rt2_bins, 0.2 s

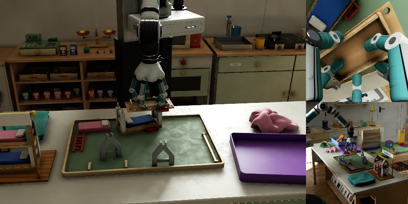R 574 -260 163, 0 0 -100, 98 -22 0, 70, tips 0 -47 147, 30 -10 143, 24 33 146, -24 34 146, -30 -10 144. Base. Camera 1607 -716 703, -82 37 -43, 41 91 0

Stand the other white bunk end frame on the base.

0 90 127 128 128 127 148 165 128 128 128 128 128 128 128 128 128 127 128 128 128 128 128 128 128 128
